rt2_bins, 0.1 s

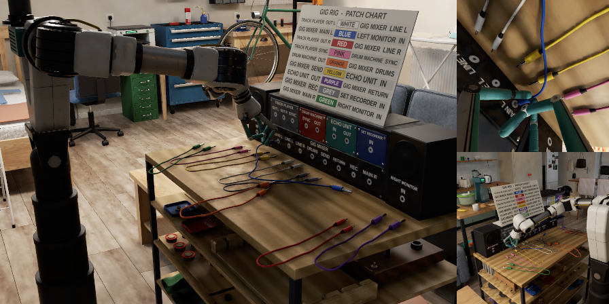R 714 24 16, 43 0 -90, -34 93 -17, 28, tips 0 -9 174, -38 -22 122, -6 6 172. Base. Camera -212 -1421 569, 45 84 -31, 88 -48 -2

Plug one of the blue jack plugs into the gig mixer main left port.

0 130 128 128 128 128 128 217 128 128 128 128 128 128 128 128 128 128 128 128
